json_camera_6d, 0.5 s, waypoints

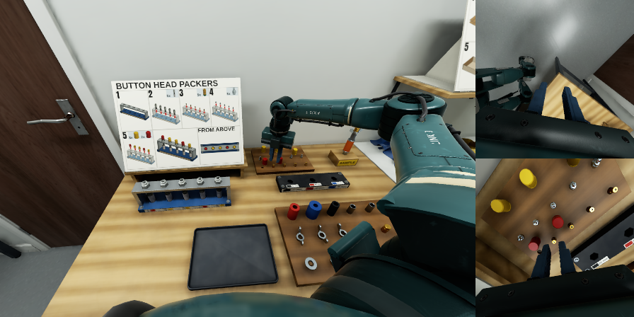R 148 -1 687, 2 78 63, 91 25 -34, 16. L -436 194 165, -1 78 63, -50 -55 67, 29. Base. Head -30 39. Camera 493, 0 -78 -63
{"right": {"position": [0.148, -0.001, 0.687], "rotation": [0.418, -0.577, 0.701, 0.908, 0.247, -0.338], "gripper": 0.016}, "left": {"position": [-0.436, 0.194, 0.165], "rotation": [-0.864, 0.311, -0.395, -0.503, -0.548, 0.669], "gripper": 0.029}, "base": [0.000, 0.000, 0.000], "head": [-0.530, 0.680]}

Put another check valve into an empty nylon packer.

{"right": {"position": [0.148, 0.020, 0.705], "rotation": [0.419, -0.581, 0.697, 0.908, 0.250, -0.338], "gripper": 0.016}, "left": {"position": [-0.436, 0.194, 0.165], "rotation": [-0.864, 0.311, -0.395, -0.503, -0.547, 0.669], "gripper": 0.029}, "base": [0.000, 0.000, 0.000], "head": [-0.529, 0.680]}
